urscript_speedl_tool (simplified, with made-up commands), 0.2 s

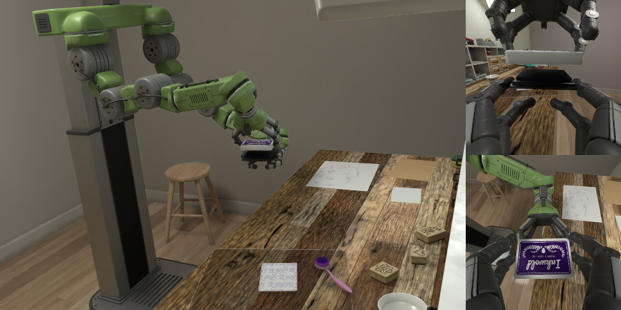R 44 381 1338, 20 73 65, 96 0 -29, 84, tips 18 -50 146, 18 50 146, -18 53 146, -18 -53 146. L 46 459 1345, -30 -1 -96, -96 0 30, 90, tips 18 53 146, 18 -53 147, -18 -21 144, -18 20 143. Camera 627, -3 31 95, 100 9 0

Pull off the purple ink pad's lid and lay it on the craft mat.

right: speedl(in_tool([-0.019, 0.001, -0.019, -0.06, 0.00, 0.07]), a=5)
right: rq_move(82)
right: set_thumb([0.000, -0.005, 0.000])
right: set_index([0.000, 0.007, 0.000])
right: set_middle([0.000, 0.000, 0.000])
right: set_ring([0.000, -0.005, 0.002])
left: speedl(in_tool([0.000, 0.000, 0.000, 0.00, 0.00, 0.00]), a=5)
left: rq_move(102)
left: set_thumb([0.000, 0.000, 0.000])
left: set_index([0.000, 0.000, 0.000])
left: set_middle([0.000, 0.000, 0.000])
left: set_ring([0.000, 0.000, 0.000])
